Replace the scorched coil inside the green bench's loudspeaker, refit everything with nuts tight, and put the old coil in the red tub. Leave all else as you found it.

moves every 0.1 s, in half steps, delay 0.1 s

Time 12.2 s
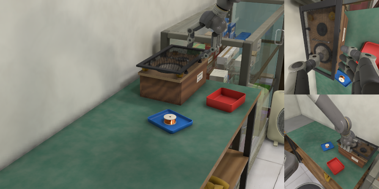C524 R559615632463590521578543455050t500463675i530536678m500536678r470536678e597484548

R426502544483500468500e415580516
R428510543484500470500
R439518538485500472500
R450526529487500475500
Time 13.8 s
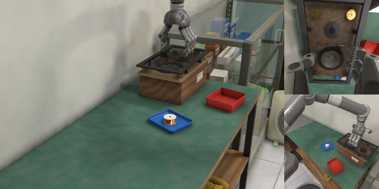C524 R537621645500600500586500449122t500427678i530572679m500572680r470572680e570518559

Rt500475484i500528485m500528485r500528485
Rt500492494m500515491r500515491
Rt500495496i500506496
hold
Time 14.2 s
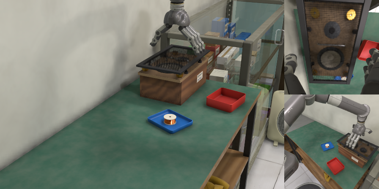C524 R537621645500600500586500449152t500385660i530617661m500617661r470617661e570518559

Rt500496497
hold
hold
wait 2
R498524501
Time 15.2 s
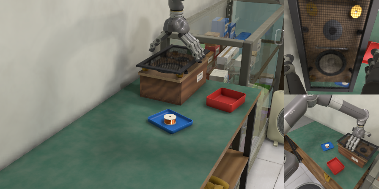C524 R537630645500600500586500449152t500380656i530618660m500618660r470618660e569522560

R500528500
R500516500
R500504500
hold
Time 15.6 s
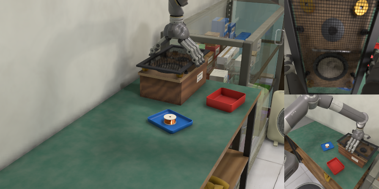C524 R537635645500600500586500449152t500380656i530618660m500618660r470618660e568525561

hold
Rt500505505i500495503m500495503r500495503
Rt500512510i500487508m500487508r500487508
Rt500507505i500497502m500497502r500497502
Rt500517510i500494504m500494504r500494504
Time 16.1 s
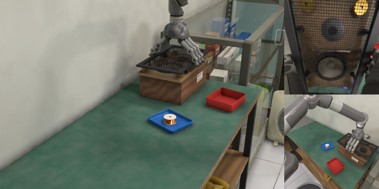C524 R537635645500600500586500449152t500382658i530615662m500615662r470615662e568524561

Rt500529515i500488507m500488507r500488507
Rt500531515i500485509m500485509r500485509
R502500499t500531516i500483510m500483510r500483510
R500494500
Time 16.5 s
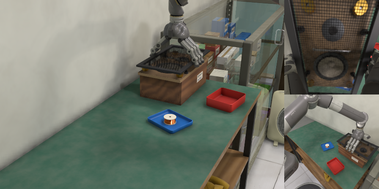C524 R537634645500600500586500449152t500386660i530615662m500615662r470615662e568524561

R500484500t500530515
R500470500
R500462500
R500462500
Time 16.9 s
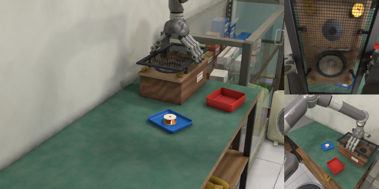C524 R537630645500600500586500449152t500385660i530615662m500615662r470615662e568523560

R500466500
R500480500
R500492500
hold
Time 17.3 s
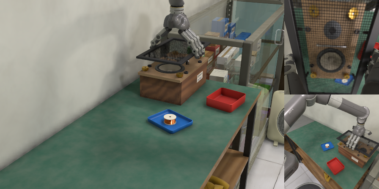C524 R537625645500600500586500449152t500385660i530615662m500615662r470615662e570519559

hold
R492478486500478500500
R482460467500456500500
R468462445500444500500
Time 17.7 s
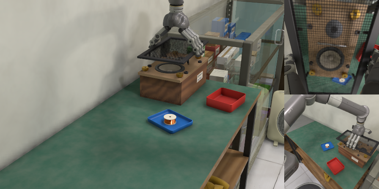C524 R536622644500600500591500460152t500385660i530615662m500615662r470615662e570518559

R458480427500440500500t500529515i500483510m500483510r500483510
R453494416500438500500
R448502412500438500500
R446508409500440500500
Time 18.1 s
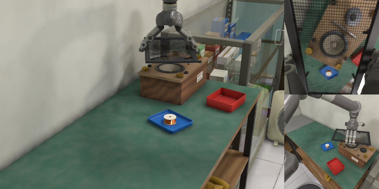C524 R527618627500600500600500505152t500385660i530614663m500614663r470615662e572509550

R447512406499442498500
R447514406497442499500
R445516407498444501500
R447520406500446500500
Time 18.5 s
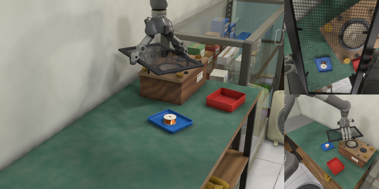C524 R515621607500600500587500549152t500385660i530614663m500614663r470614663e572506542

R447522406500446500500
R445522407498444501500
R446520409498446501500
R448520408498446501500
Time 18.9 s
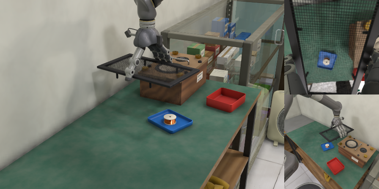C524 R503626586500600500558500581152t500385659i530614663m500614663r470614663e571507535

R447520406498446501500t500529514
R446520409501444502500
R446522409501444502500
R448524408498444501500
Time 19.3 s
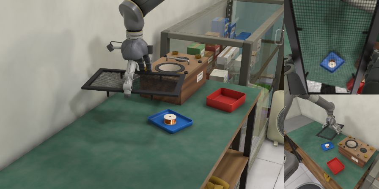C524 R491631566500600500519500598152t500385659i530614663m500614663r470614663e568511529

R448526408498444501500
R447528410500444500500
R450530411500442500500
R450536411498440501500
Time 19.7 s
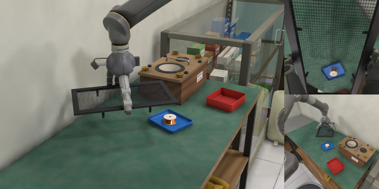C524 R479638545501600500474500597152t500385659i530614663m500614663r470614663e563519524

R451540417498440501500
R455548424499440503500
R460556431499440503500
R471562445498444501500
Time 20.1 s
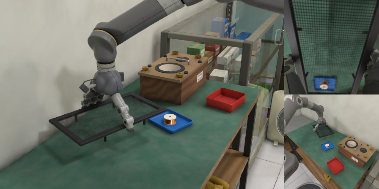C524 R469648527501600500433501574152t500385659i530614663m500614663r470614663e558533521

R481566465498452501500
R490560485499470503500
R496548497499488503500
R500532500
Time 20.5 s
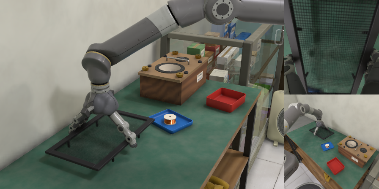C524 R465661521501600500413501550152t500385659i530614663m500614663r470614663e554549520

R501520502
R498508501
R501500502500500500500
hold
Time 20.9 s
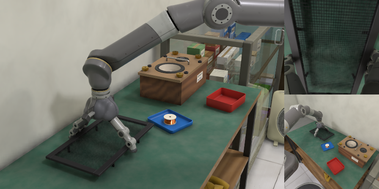C524 R465665521500600500413500550152t500385659i530614663m500614663r470614663e553552520

hold
R500502500t500521512i500488507m500488507r500487507
Rt500507505i500496503m500496503r500496503
Rt500499500i500501500m500501500r500501500
